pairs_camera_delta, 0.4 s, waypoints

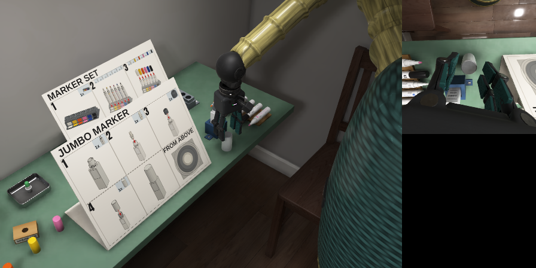R 85 -15 1312, 0 76 66, -86 34 -39, 51. Camera 933, 0 -75 -66

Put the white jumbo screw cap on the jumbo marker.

position x=+1 y=+26 z=+23 rotation rx=+0.0 ry=+0.0 rz=+0.1
